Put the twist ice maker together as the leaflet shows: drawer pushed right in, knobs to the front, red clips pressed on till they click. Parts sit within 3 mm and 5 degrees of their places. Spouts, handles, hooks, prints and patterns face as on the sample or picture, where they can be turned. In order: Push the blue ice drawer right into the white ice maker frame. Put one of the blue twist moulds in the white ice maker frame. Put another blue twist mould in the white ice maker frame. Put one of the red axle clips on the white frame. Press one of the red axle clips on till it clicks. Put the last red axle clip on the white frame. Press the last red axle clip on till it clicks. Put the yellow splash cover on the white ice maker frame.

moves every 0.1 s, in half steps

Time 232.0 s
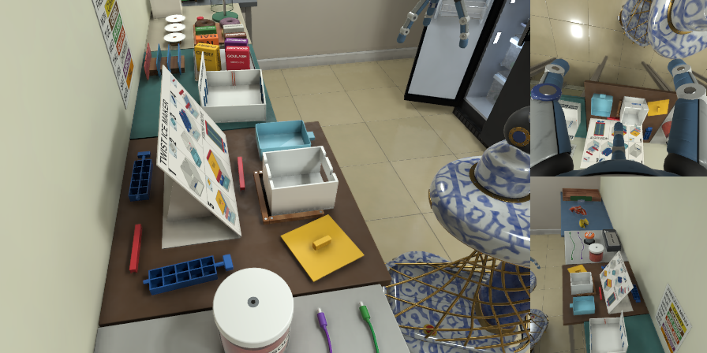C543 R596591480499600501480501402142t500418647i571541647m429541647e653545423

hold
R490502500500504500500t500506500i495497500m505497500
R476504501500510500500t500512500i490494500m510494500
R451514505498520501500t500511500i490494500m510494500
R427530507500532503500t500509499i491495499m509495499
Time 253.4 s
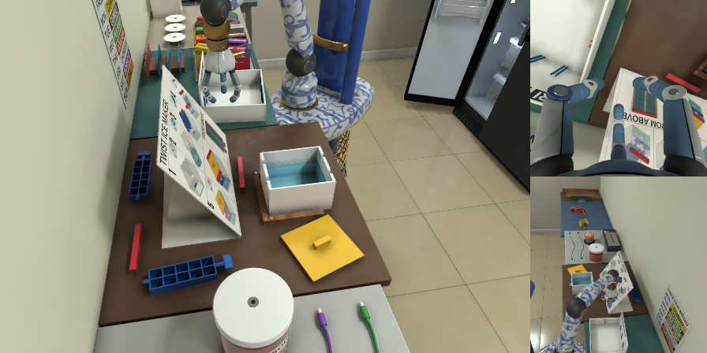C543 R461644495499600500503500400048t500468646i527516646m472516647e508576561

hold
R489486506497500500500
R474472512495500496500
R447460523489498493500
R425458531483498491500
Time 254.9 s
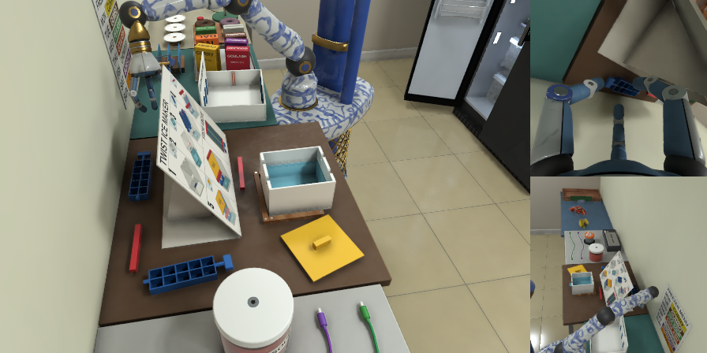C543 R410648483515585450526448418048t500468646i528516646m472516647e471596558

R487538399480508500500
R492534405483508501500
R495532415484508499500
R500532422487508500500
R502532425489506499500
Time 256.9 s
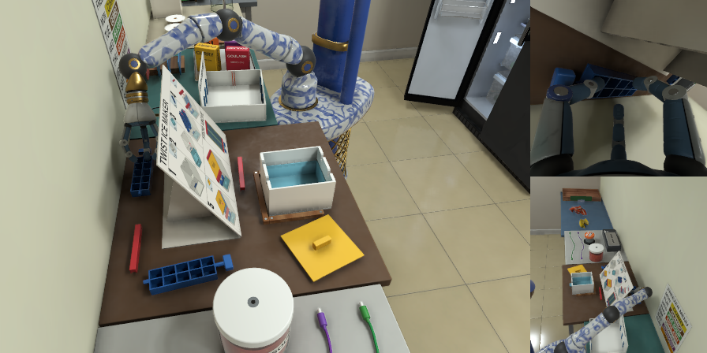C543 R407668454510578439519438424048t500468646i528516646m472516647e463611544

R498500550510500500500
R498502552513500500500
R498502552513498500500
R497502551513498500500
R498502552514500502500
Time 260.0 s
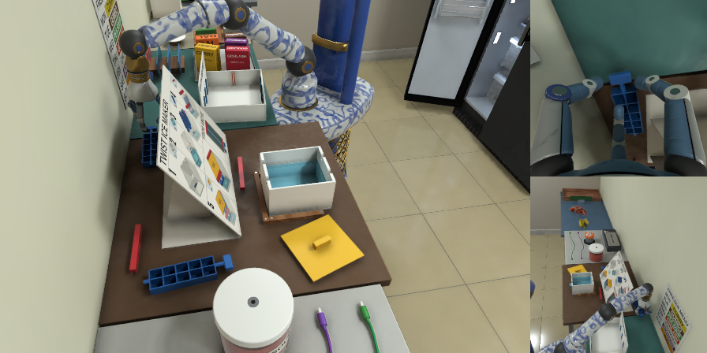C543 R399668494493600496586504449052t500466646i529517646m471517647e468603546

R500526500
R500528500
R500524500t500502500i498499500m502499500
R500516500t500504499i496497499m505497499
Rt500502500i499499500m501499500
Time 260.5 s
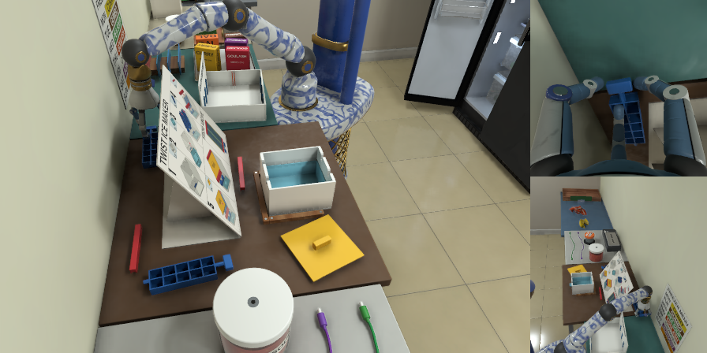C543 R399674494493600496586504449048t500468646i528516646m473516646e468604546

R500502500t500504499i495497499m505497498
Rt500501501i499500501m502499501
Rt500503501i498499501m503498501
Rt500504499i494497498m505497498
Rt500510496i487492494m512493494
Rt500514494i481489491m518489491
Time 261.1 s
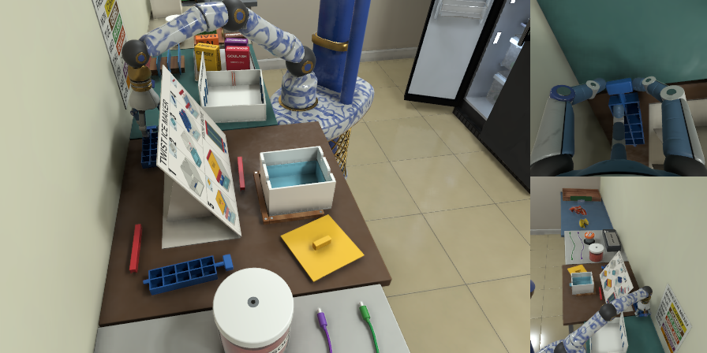C543 R399675494493600496586504449040t500472646i525515646m476513646e468604546

Rm516491493
Ri482489492m516493494
Rm515495494
Rm515496494
R500496500
R500482500
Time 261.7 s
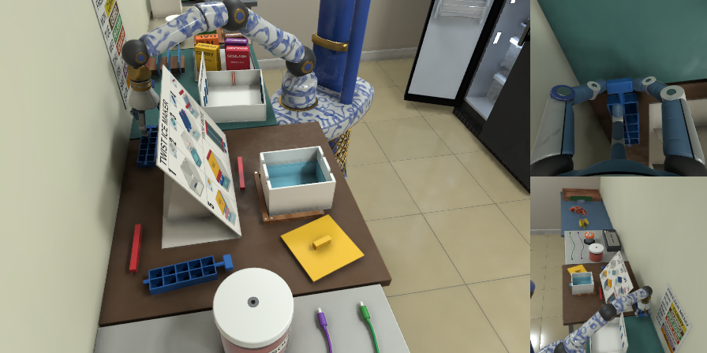C543 R399674494493600496586504449038t500473645i525514646m478511645e468604546

R501464502
R503440500500502500500
R503420500498504501500i482488491m516497494
R506406501497508502500
R510398500496512505500
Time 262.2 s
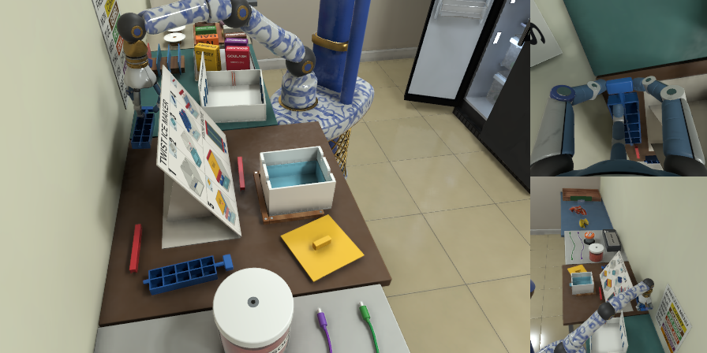C543 R400654494491599495583504445038t500473645i526514646m479512645e470601546

R516394501493516508500
R518394501492520509500
R524394502489524509500
R530394499487528510500
R539396498484532512500
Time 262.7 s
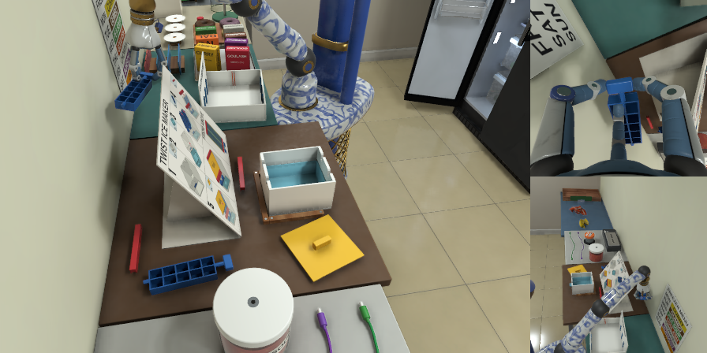C543 R407624494480597488568505427038t500474645i526514646m479512645e478593547

R548404496483536511500
R558410493482538509500
R570420489482538509500
R584440480485536504500t500510496m515497494
R596458473489530499500
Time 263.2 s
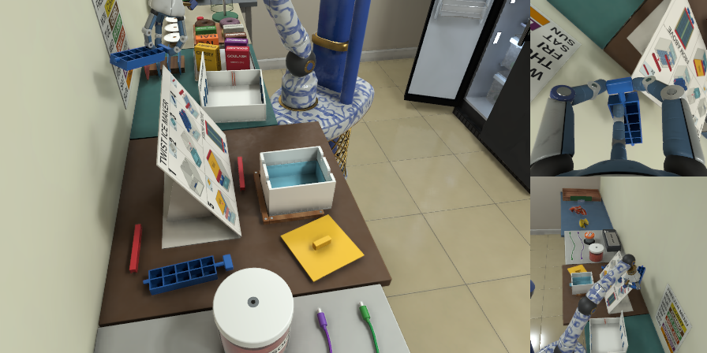C543 R425604490468593483539496408038t500474645i526514646m479513645e496582552

R598484467495522494500
R600504465501518489500
R599518461506514488500
R598528459507510487500
R595534456505508486500
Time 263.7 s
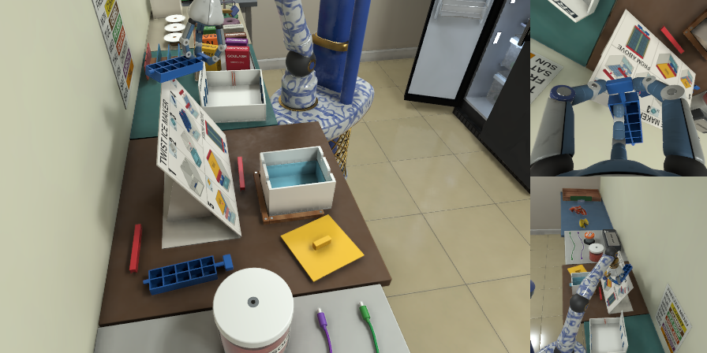C543 R453607479475596489524496403038t500474645i526514646m479513645e506579551

R591536457505508486500
R590538453502512486500
R590538450499516488500
R590536450495520491500
R592534449494524492500
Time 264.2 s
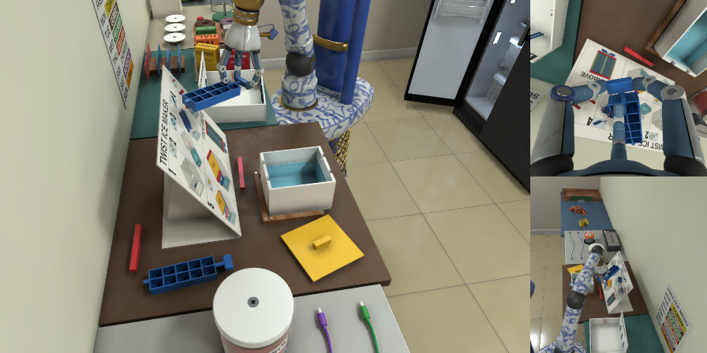C543 R478618465483598492509493401038t500474645i526514646m479513645e511580545

R590534450494526492500
R590536450495528494500t501509497m514498495
R590536453498530494500
R591538457499530493500
R592540459501528492500
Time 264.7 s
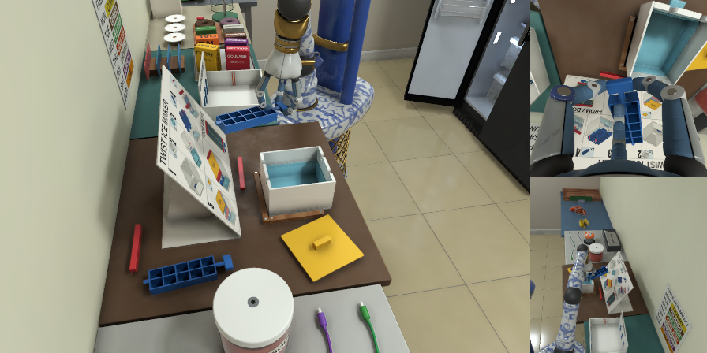C543 R501627453487599494483491402038t500474645i526514646m479513645e516583536

R592542462501526492500
R592546462502526493500
R590546463502526493500
R584548465505524494500
R572548472505520494500
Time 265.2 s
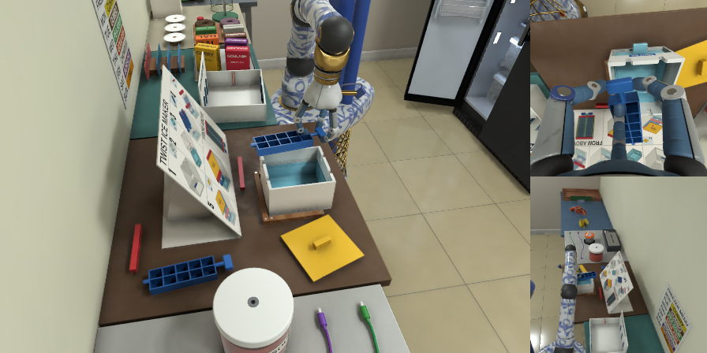C543 R528641441493600501458497409038t500474645i526514646m479513645e523592522

R551544481502514496500
R528534491500508497500
R512516496
hold
hold
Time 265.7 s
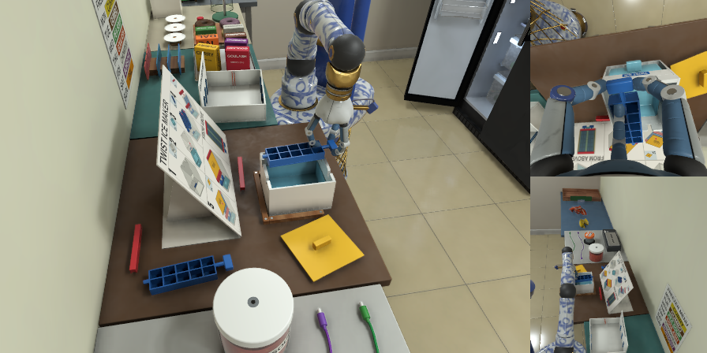C543 R533647439495600502453499412038t500474645i526514646m479513645e526595518

hold
R498500501
Rt501509497i480489490m513498495
R500500503498504501500
R501500504496510501500
R501500504494512499500
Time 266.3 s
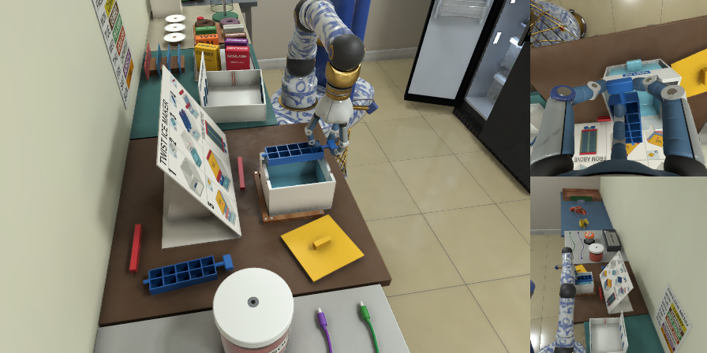C543 R533648440495600500450498414038t500474645i526514646m479513645e526594520

hold
hold
hold
R500502500
R500508500500498500500
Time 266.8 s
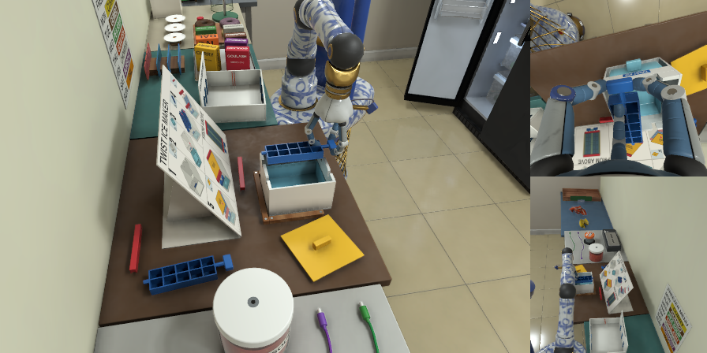C543 R533648440495600499447497415038t500474645i526514646m479513645e525593521

R500520500
R500530500
R500532500
R498528501
R498524501
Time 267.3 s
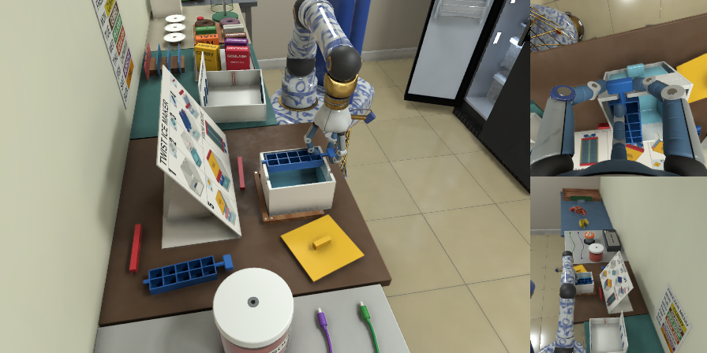C543 R533655440495600499448497415038t500474645i526514646m479513645e525593521

R500520500
R500512500
hold
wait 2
Rt500504499i489494496m507499498
Rt500499500i499500500m501500500
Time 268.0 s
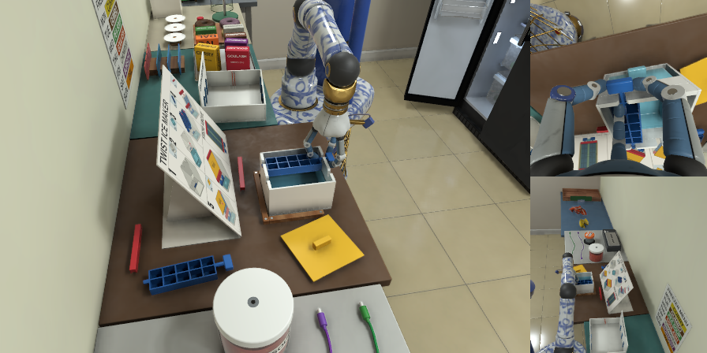C543 R533658440495600499448497415039t500473645i526515646m479513645e525593521

Ri501500500m499501500
Rt500499500i501500500m499501500
Rt500498500i501501500m498501500
hold
Rm499501500
hold
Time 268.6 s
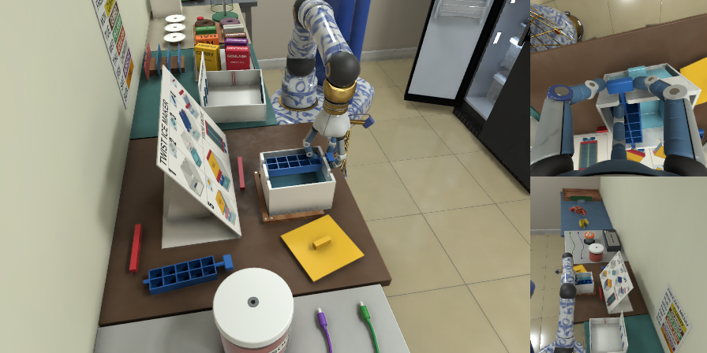C543 R533658440495600499448497415044t500470645i529516646m476514646e525593521

R502498499504502499500t500498500i501500500m498501500
R503494498509508498500i500500499
R503494498509508498500t500497500i501500500m496502500
R502496499507504499500i501501500m496502500
Rt500498501m496502501
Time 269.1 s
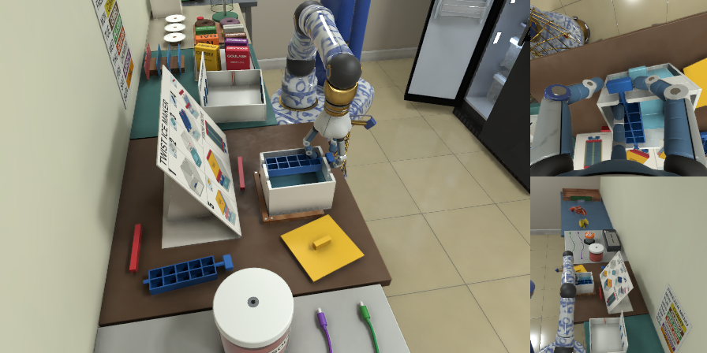C543 R534657440496600505444502417049t500467645i529516646m473516646e525597517

R500500500500500500500t500498501
Ri501501501
Rm499500500
R500490500t500497500i502501500m497501500
R500474500
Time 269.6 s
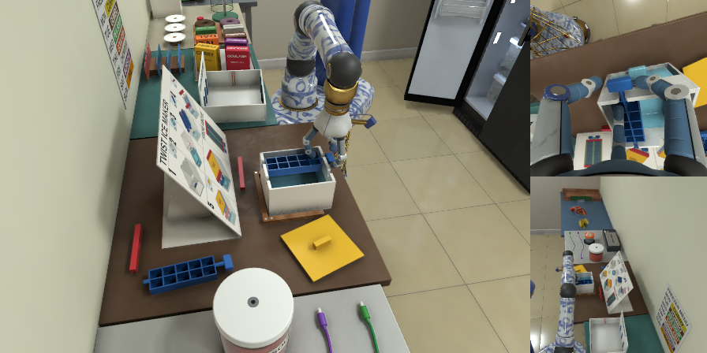C543 R534656440496600505444502417056t500464646i531518647m469518647e525597517

R496460501499498498500i501501500
R488452504499492498500
R469456509496480498500t500502500i497499500m503498500
R446474512494468495500t500506499i493496498m508496498
R436486512494468495500t500501500i498499500m502499500
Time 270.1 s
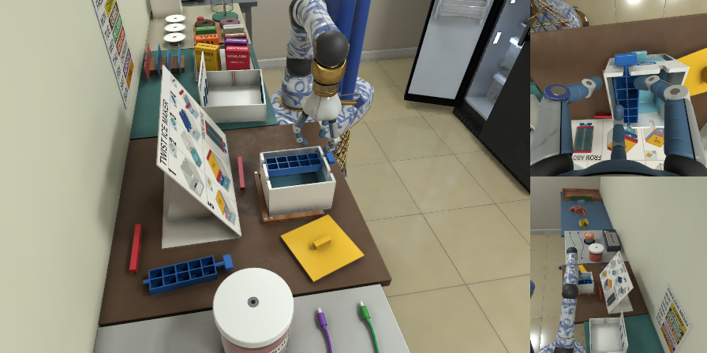C543 R527646441498600502457501410052t500465646i529517646m471517646e522593521

R446490509495478496500i502501500m498501500
R466494506498488497500i504502501m496502501
R485498504500494500500
hold
hold
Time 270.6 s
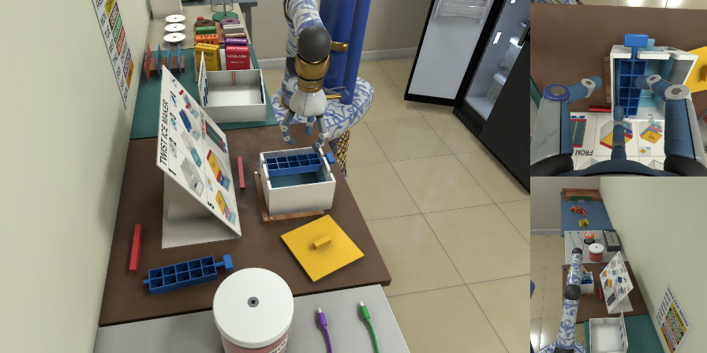C543 R519645443499600499468499405055t500464646i531518647m469518647e518591524

hold
B500501499
B499504497
B497509493
B495514489
B494518485
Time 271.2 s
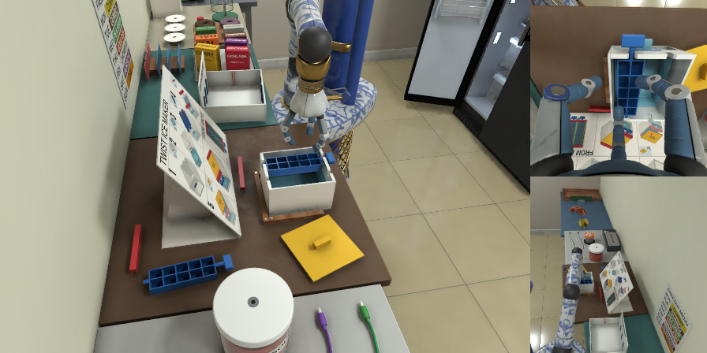C543 R520645442499600499466499406055t500464646i531518647m469518647e520591523

B493522481
B492527478
B491531475
B490534473
B489536470
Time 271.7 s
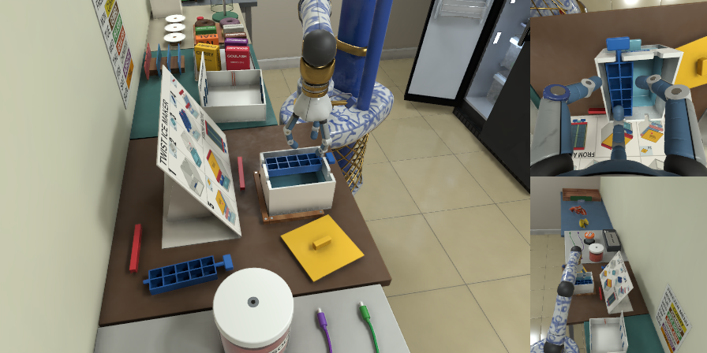C543 R522645437499600499458499409055t500464646i531518647m469518647e529591518

B489538468
B488541467
B487543465
B487543465
B487544464
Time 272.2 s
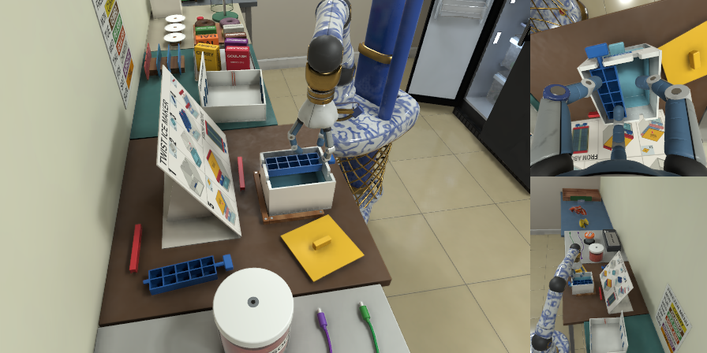C543 R524645431499600499448499415055t500464646i531518647m469518647e542591509

B487545463
B488543465
B488542466
B488541466
B488539468
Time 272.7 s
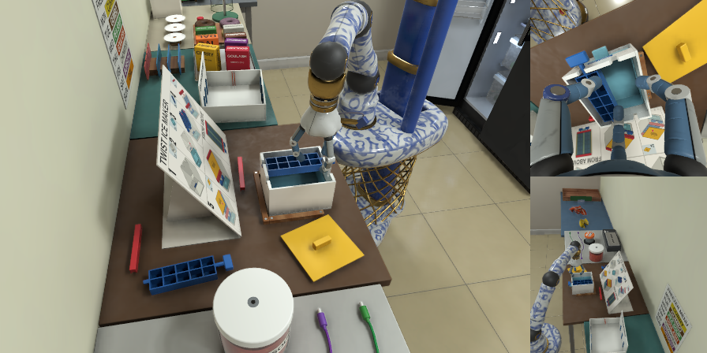C543 R525645422499600500435499424055t500464646i531518647m469518647e553591498

B489536470
B490534472
B491530476
B492526479
B493522482
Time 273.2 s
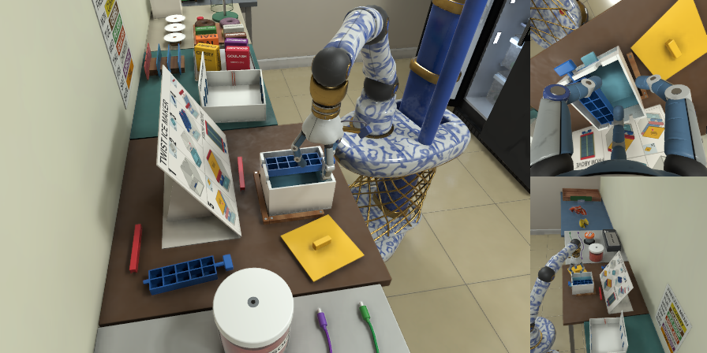C543 R525645417499600500429499430055t500464646i531518647m469518647e561591489

B494518485
B496514488
B498509493
B499504497
B501504499
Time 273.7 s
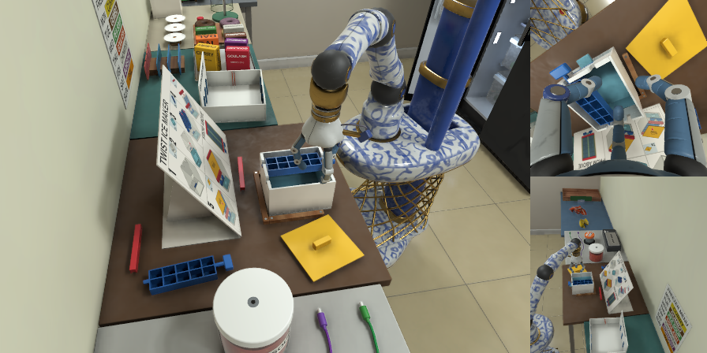C543 R525645414499600500425499433055t500464646i531518647m469518647e564591486

B504511500
B508521500
B512531500
B516540500
B519547500
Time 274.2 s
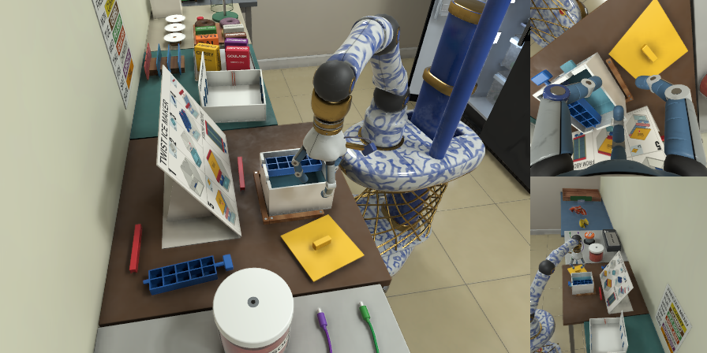C543 R525645400499600499425499433055t500464646i531518647m469518647e563591472

B521554500
B522559500
B524561500
B524561499
B524561499
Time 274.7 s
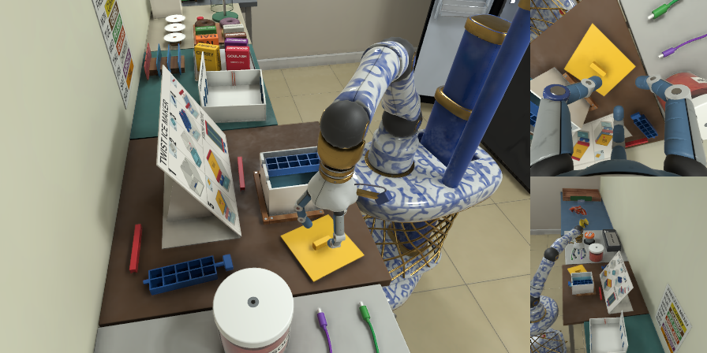C543 R524645366499600500425499433055t500464646i531518647m469518647e563591437

B523558500
B521553500
B518548500
B515540500
B513532500
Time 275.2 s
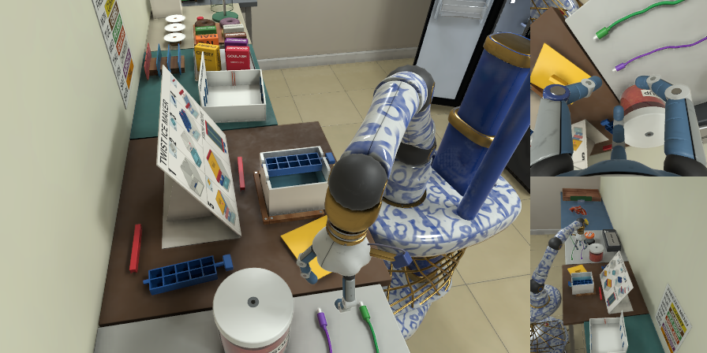C543 R524645338499600500425499433055t500464646i531518647m469518647e563591407

B509523500
B505512500
hold
hold
hold
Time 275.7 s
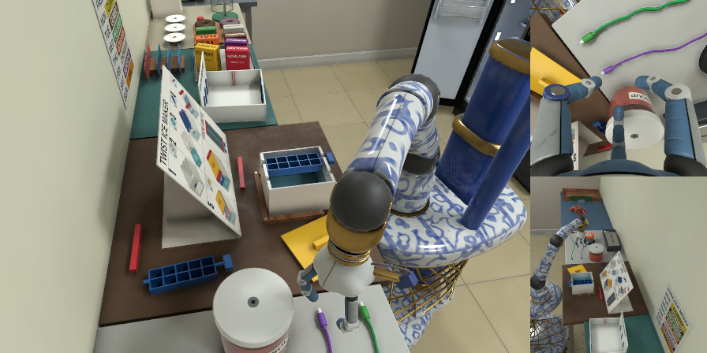C543 R523645329499600500425499434055t500464646i531518647m469518647e563591400

hold
hold
R494488512500498500500t500502500i498499500m501499500
R485476527500492500500t500503500i495497499m505497499
R471470551498484501500t500501500i499499500m501499500
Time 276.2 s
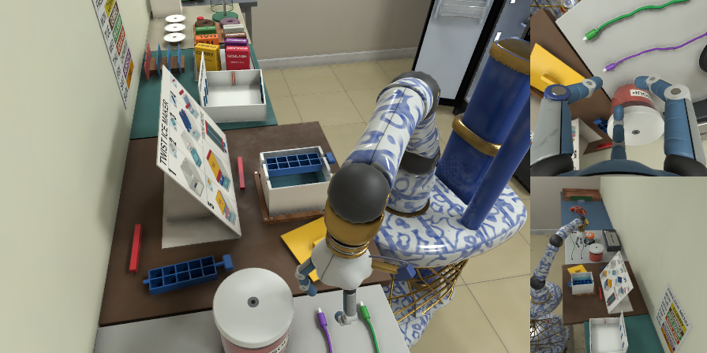C543 R522642332499600500427499432052t500466646i529517646m470517646e563590402

R457474572500476503500
R440484585500468503500
R428500587500460500500
R420520583499462496500
R419536575501468492500
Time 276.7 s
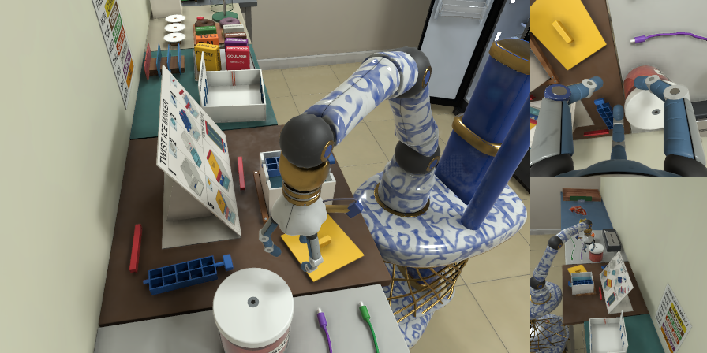C543 R506641354499600498451498413052t500466646i529517646m471517646e560585416

R420546570501482489500
R418552567503494490500
R415558551502502496500
R412564530501508502500
R414566514501508507500
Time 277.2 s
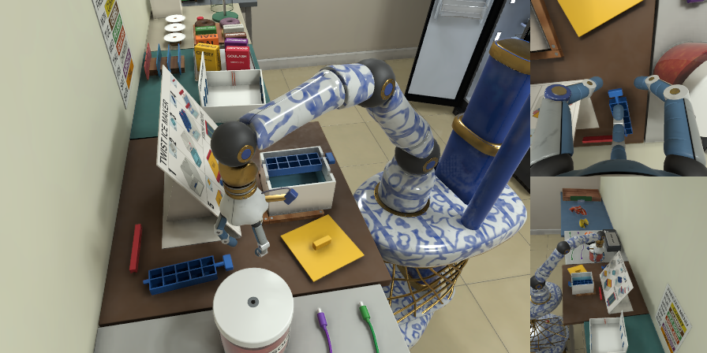C543 R485654369506600499457502410052t500466646i529517646m471517646e545593418

R425562505501506512500
R449550499500506510500
R469536496501504507500
R486516498
R496504498
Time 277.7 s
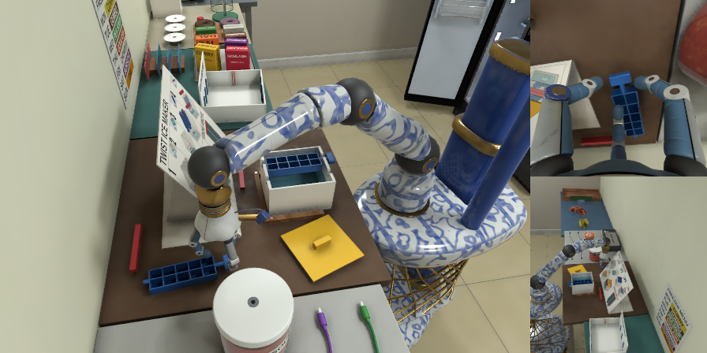C543 R470668370500600500453500412052t500466646i529517646m471517646e538601415

hold
hold
R502514499
R502526499
R500528497
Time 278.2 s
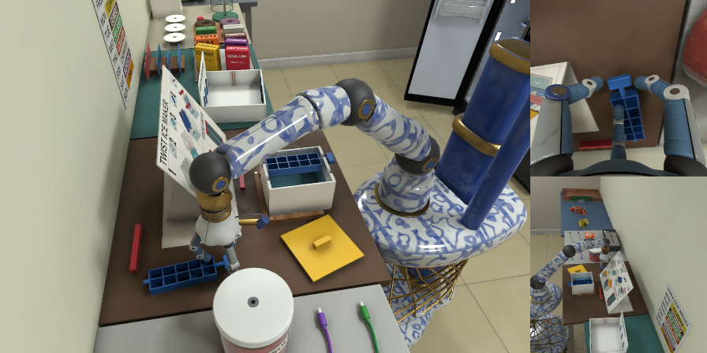C543 R470672370499600500453500412052t500466646i529517646m471517646e538601415

R502526499t500502500i498499500m502499500
R500516500t500503499i495498499m505498499
R500508500t500501500i498499500m502499500
R500502500t500504500i495497499m505497499
Rt500509498i490494496m511494496
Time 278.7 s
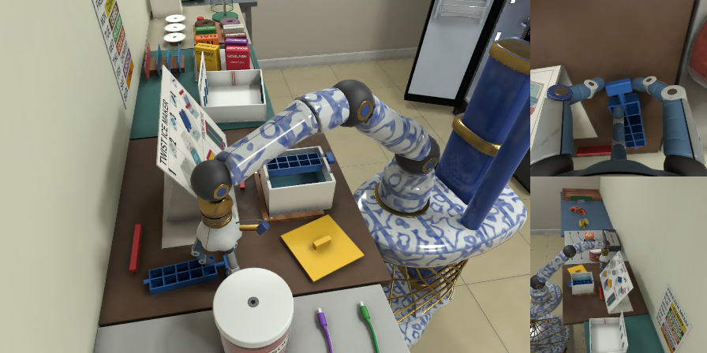C543 R470675370499600500453500412044t500469646i525515646m475515646e537601415

Rt500514495i484490493m517490493
Rt500514495i483490493m517490493
Ri482490493m515492494
Rt500511496i482490492m514495494
Ri482489492m515495494
